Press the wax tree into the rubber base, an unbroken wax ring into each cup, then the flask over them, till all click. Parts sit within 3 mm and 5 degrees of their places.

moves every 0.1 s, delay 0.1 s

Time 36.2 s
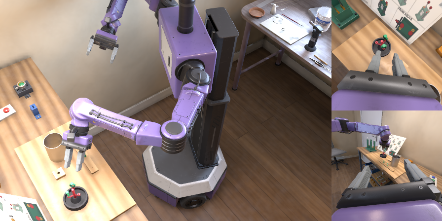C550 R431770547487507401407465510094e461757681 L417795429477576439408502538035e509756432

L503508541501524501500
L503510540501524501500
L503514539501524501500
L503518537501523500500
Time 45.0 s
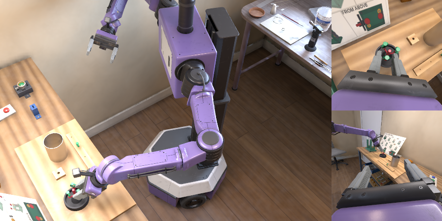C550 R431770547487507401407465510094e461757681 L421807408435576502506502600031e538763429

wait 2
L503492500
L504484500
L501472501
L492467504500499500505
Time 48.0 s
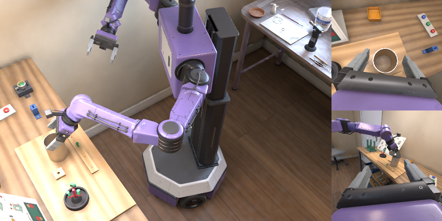C550 R431770547487507401407465510094e461757681 L390796459434575490485500599094e504757434

L500521500e499506500
L500520500e499506500
L500516500e499506500
L500510500e499504500
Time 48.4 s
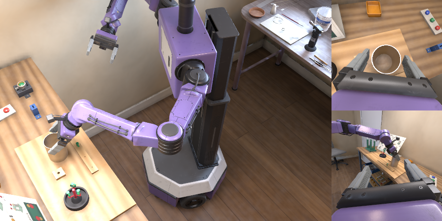C550 R431770547487507401407465510094e461757681 L390803459434575490485500599094e504759434

Le500502500
hold
L501500500500500500474
hold
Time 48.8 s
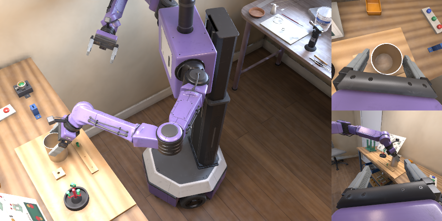C550 R431770547487507401407465510094e461757681 L390804459434575490485500599092e504760433

hold
hold
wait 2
L501491498500499499490
L503482495
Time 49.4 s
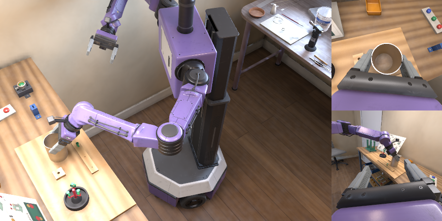C550 R431770547487507401407465510094e461757681 L390804459435575490484499599075e504760433

L508469484500496500500
L515461472499493501500
L522459459500490501500
L525462452500489501500
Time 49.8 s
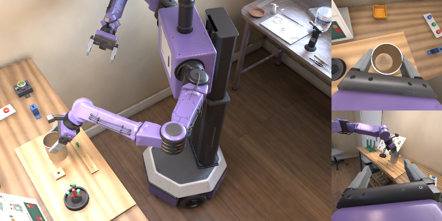C550 R431770547487507401407465510094e461757681 L394793451436575485478500597075e509757432

L527467447500488501500
L528470445500488501500
L529472444500487500500
L530475443500487500500
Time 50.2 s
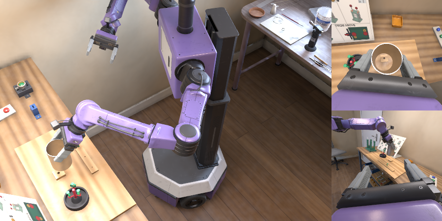C550 R431770546487507401407465510094e461757681 L404782432438575477464499593075e519756430

L530478443499487500500
L529483444499488501500
L524491453500491500500
L518500465500495500500
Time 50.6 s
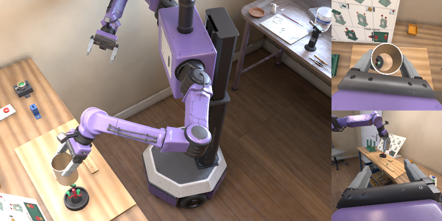C550 R431770546487507401407465510094e461757681 L414776413442575468451499587075e527757429

L511509481500498500500
L505513492
L501511499
hold
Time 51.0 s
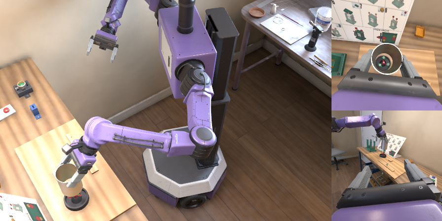C550 R431770546487507401407465510094e461757681 L416780408442575467450499586075e530758429

hold
hold
L501498501
hold
L501498501
L501498501
hold
L501498501
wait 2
L500507501
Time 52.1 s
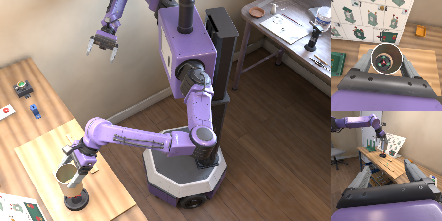C550 R431770546487507401407465510094e461757681 L416780408442575467450499586075e530758429

L500517502
L500533502
L501541501
L501541500
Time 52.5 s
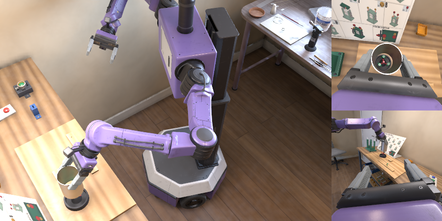C550 R431770546487507401407465510094e461757681 L416787408442575467450499586075e531760429

L501530500
L501516500
L501506501
hold
